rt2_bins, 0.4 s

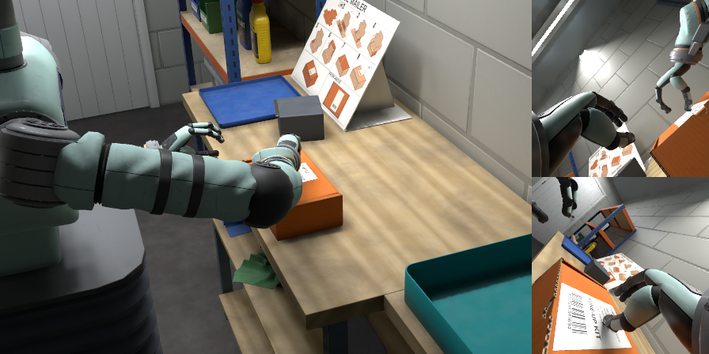R 505 144 959, 30 51 -81, 41 69 59, 34, tips 12 14 104, 18 60 105, 4 61 106. L 367 234 986, 91 -1 -41, -41 1 -91, 20, tips 12 -23 105, 17 -55 105, 4 -56 105. Base. Camera 126 -1109 1659, 22 85 -49, 96 -29 -7

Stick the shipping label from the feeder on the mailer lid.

0 127 128 129 128 128 128 162 128 129 128 128 128 128 128 128 128 128 128 127 128 128 128 191 128 128 128 128 128 128 128 128 128 128 128 128
